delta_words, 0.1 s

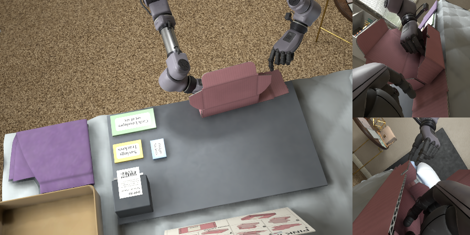R 30 1488 891, 37 90 -22, 92 -31 24, 0, tips 12 43 119, 22 64 126, 5 43 74, -11 40 66, -27 38 59. L 268 1445 1002, -2 90 -43, 78 29 56, 41, tips 15 -8 125, 24 -84 126, 5 -43 74, -11 -40 66, -27 -38 59. Base. Camera 2216, -8 87 48, 100 9 0

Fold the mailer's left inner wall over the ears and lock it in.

R left 1 down 11 away 6 tipaway 1 open 15t504480506i500499499m500500500r500500499l500500500 L right 4 down 4 away 12 tipnear 6 cw 5 tipright 9 open 1t500500500i500500500m500500501r500500501l500501500 B500500500
